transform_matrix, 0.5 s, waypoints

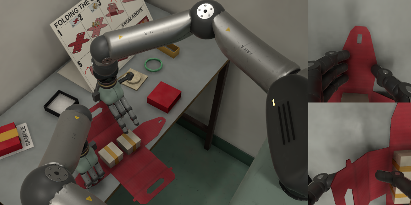R 637 -172 77, 1 0 -100, -97 23 -1, 47, tips 0 -34 130, 23 102 129, 0 31 131, -23 102 129. L 580 37 20, -1 -1 -100, 98 -22 0, 37, tips 0 28 145, 23 -25 147, 0 -27 147, -23 -25 147. Base. Camera 101 373 1089, 34 -51 -79, -83 -55 0
right matrix: -0.233 -0.972 0.013 0.637 -0.972 0.233 -0.001 -0.172 -0.002 -0.013 -1.000 0.077; gripper: 0.047; thumb: 0.000 -0.034 0.130; index: 0.023 0.102 0.129; middle: 0.000 0.031 0.131; ring: -0.023 0.102 0.129
left matrix: 0.221 0.975 -0.006 0.580 0.975 -0.221 -0.007 0.037 -0.008 -0.004 -1.000 0.020; gripper: 0.037; thumb: 0.000 0.028 0.145; index: 0.023 -0.025 0.147; middle: 0.000 -0.027 0.147; ring: -0.023 -0.025 0.147
base: 0.000 0.000 0.000

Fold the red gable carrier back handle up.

right matrix: -0.232 -0.973 0.009 0.624 -0.973 0.232 0.000 -0.168 -0.002 -0.009 -1.000 0.093; gripper: 0.001; thumb: 0.000 -0.014 0.122; index: 0.023 0.093 0.137; middle: 0.000 0.003 0.120; ring: -0.023 0.093 0.137
left matrix: 0.222 0.975 -0.015 0.579 0.975 -0.222 -0.012 0.037 -0.015 -0.012 -1.000 0.008; gripper: 0.036; thumb: 0.000 0.031 0.146; index: 0.023 -0.029 0.149; middle: 0.000 -0.024 0.147; ring: -0.023 -0.026 0.147
